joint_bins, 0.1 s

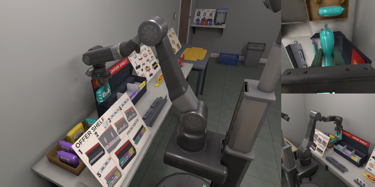R joints -4 35 71 0 74 -86, 604 -26 249, 0 0 -100, 100 0 0, 29. Torso joints 508. Base. Camera 4 684 784, 37 -75 -54, -91 -42 -4

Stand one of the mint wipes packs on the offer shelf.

135 129 129 128 126 121 59 128 128 128 128
